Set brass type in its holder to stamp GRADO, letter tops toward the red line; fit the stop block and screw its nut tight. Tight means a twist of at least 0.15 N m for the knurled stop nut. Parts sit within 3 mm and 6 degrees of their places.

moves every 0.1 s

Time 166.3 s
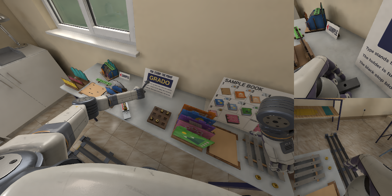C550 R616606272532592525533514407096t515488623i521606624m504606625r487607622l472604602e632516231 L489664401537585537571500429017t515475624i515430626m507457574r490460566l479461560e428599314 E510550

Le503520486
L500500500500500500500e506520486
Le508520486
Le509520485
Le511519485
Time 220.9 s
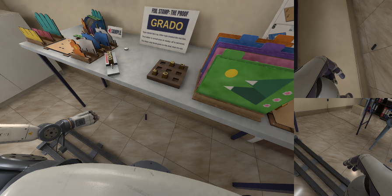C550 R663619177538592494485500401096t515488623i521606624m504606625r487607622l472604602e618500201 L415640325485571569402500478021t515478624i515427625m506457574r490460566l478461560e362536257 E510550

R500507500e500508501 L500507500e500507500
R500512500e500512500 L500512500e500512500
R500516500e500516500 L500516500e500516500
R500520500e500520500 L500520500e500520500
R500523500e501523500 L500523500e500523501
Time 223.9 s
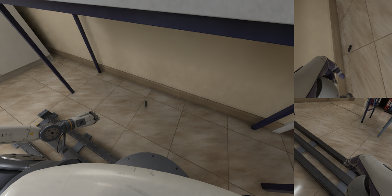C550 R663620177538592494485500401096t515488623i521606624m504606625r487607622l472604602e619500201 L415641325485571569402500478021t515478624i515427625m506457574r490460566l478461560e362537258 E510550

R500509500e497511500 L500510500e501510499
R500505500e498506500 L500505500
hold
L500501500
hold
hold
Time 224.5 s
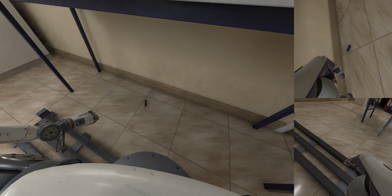C550 R663619177538592494485500401096t515488623i521606624m504606625r487607622l472604602e618500201 L415639325485571569402500478021t515478624i515427625m506457574r490460566l478461560e362536257 E510550

hold
L510504507500501500500t500498500i500502500
L520508515t500493499i500507499m500500498r500500499l501500499
L528511521500502500500t500498500i500503500m500499500r500500501l501500500
L532512524499503500500i500501500
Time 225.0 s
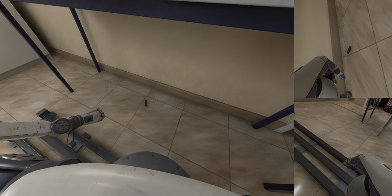C550 R663619177538592494485500401096t515488623i521606624m504606625r487607622l472604602e618500201 L424643332486571569402500480016t515475624i515431625m507456573r490460566l479461559e361546260 E510550

L534512524499503500500t500503501m500500501r500500501
L533512523500502500500i500499500
L533512524500503500500t500501500
L536513527500503500500
L540514529500504500500
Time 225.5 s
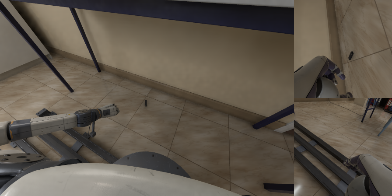C550 R663619177538592494485500401096t515488623i521606624m504606625r487607622l472604602e618500201 L444650346490572569401500485019t515477624i515430625m507457574r490460566l479461560e365571267 E510550

L540514529499504500500
L539514529499503501500e524526537
L539515528500503500500
L540515529500504500500
L539514529499504500500
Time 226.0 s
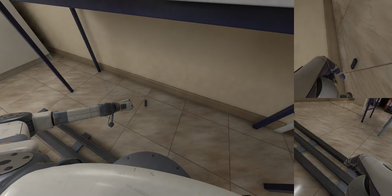C550 R663619177538592494485500401096t515488623i521606624m504606625r487607622l472604602e618500201 L466658362495572569400500492019t515477624i515430625m507457574r490460566l479461560e379587286 E510550

L540513529500503500500
L539514528500503500500
L539515529500503500500
L538516530500503500500
L534518527499503500500
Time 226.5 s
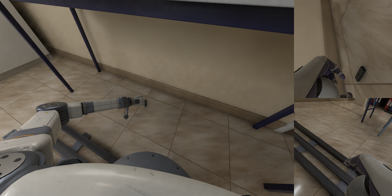C550 R663619177538592494485500401096t515488623i521606624m504606625r487607622l472604602e618500201 L487666377498573568400499498019t515477624i515430625m507457574r490460566l479461560e400594304 E510550

L529517524
L523518521500501499500
L518521518500502499500
L512522515
L506519512
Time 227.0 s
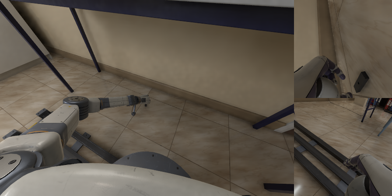C550 R663619177538592494485500401096t515488623i521606624m504606625r487607622l472604602e618500201 L498677388501573568400500501019t515477624i515430625m507457574r490460566l479461560e419596313 E510550

L503516507
L501508503
hold
hold
L499509500
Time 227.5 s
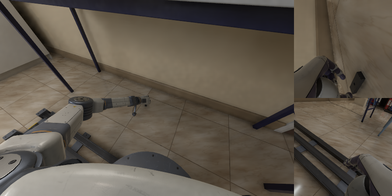C550 R663619177538592494485500401096t515488623i521606624m504606625r487607622l472604602e618500201 L498681389501573568400500501019t515477624i515430625m507457574r490460566l479461560e423597314 E510550

L500516500500499501500
L500517499
L500514500
L500509500
hold
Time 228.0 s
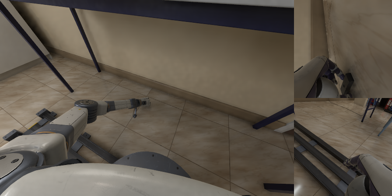C550 R663619177538592494485500401096t515488623i521606624m504606625r487607622l472604602e618500201 L498687389500573568400499500019t515477624i515431625m507457574r490460566l479461560e427601313 E510550

hold
Lt500494500i500504500
Lt500497500i500501500
Lt501490498i501508498m500500498r500500498l500500498
L499502500500500500500t502485496i502515496m500500497r500500497
Lt502484496i502517496m500500497l500500497
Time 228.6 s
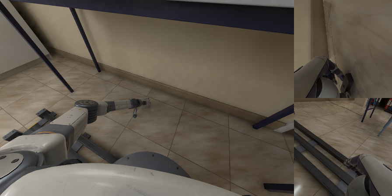C550 R663619177538592494485500401096t515488623i521606624m504606625r487607622l472604602e618500201 L498687389500573568400500500008t515469623i515436624m507457572r490460565l479461558e428601312 E510550

L499499500m500500497r500500497
L499494500t502489497m500500497r500500497l501500497
L499485500t501490497i502511497m500500497r500500497
L499476499t500494499i501505499m500500497r500500497l501499498
L492470494t500496499i501504499m500500497r500500497l500500498
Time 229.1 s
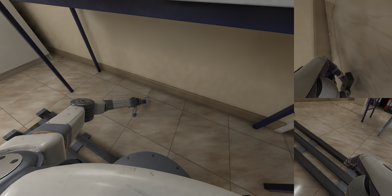C550 R663619177538592494485500401096t515488623i521606624m504606625r487607622l472604602e618500201 L498682389500573568400500500006t515468623i516438625m507457567r491460560l480461554e423598313 E510550

L485467487500499500500m500500497l500500498
L475470480500497500500r499499498l500499498
L468475474500497500500t501493498i501507498m500499498
L464481472500497500500t501491498i501509498l500499499
L463484471500497500500t501490497i501510497r500499499l500499499
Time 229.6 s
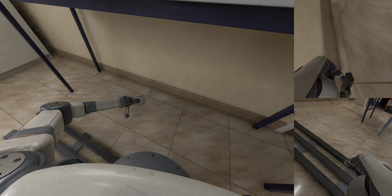C550 R663619177538592494485500401096t515488623i521606624m504606625r487607622l472604602e618500201 L483667378497573568400499496007t515468623i516438625m507456564r490459558l479459552e400594304 E510550

L462485470499496500500t501488496i501512496m500499499
L463485470500496500500t501487496i502513495r500499499l500499499
L463485470500497500500r500499499
L463485470500497500500t501485496i502514496
L462485470500496500500r500498499
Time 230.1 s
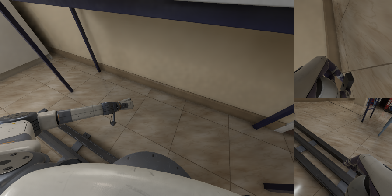C550 R663619177538592494485500401096t515488623i521606624m504606625r487607622l472604602e618500201 L463658361492573568401499489006t515468623i516438624m507455563r490458556l478458551e380588286 E510550

L462485470500496500500
L463485470500497500500
L463485470500497500500t501487496i503516495
L463485470499496500500
L462485471499496500500
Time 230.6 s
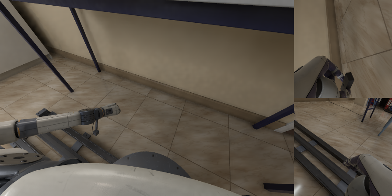C550 R663619177538592494485500401096t515488623i521606624m504606625r487607622l472604602e618500201 L442650344488573567402500482006t515467624i516438625m507455563r490457556l478458551e365572268 E510550

L464486472500497500500
L466487473500497500500
L466486473500497500500
L466485473500497500500e500449489
L472488477500497500500e501462487
